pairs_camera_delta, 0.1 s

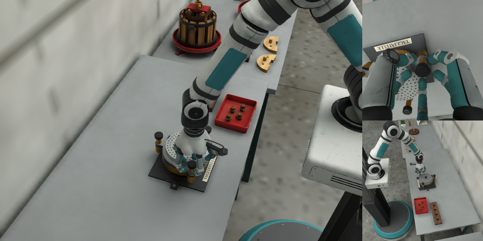R 34 136 1153, -2 72 69, -100 3 -5, 46, tips 0 -31 146, 29 -9 146, 18 25 146, -18 25 146, -29 -10 147. Base. Camera 1010, 2 -72 -69

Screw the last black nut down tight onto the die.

position x=+0 y=+0 z=+0 rotation rx=+0.4 ry=-19.2 rz=-18.6 grip=-1 thumb thumb_x=+0 thumb_y=+0 thumb_z=+0 index index_x=+0 index_y=+0 index_z=+0 middle middle_x=+0 middle_y=+0 middle_z=+0 ring ring_x=+0 ring_y=+0 ring_z=+0 little little_x=-1 little_y=+0 little_z=+0
